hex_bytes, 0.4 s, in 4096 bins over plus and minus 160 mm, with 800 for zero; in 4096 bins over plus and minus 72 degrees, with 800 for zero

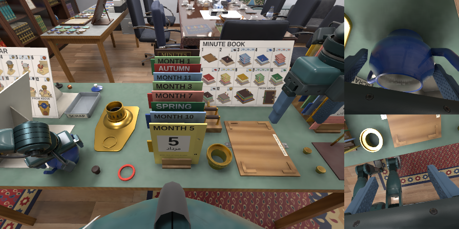R 262 233 228, 0 100 0, 100 0 0, 85. L -376 475 284, -29 90 33, -75 1 -66, 110. Base. Head 0 45. Camera 521, 0 70 71, 100 0 0

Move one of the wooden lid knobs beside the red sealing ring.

8008008008008008003B578B7FE713800800800000800800800800800
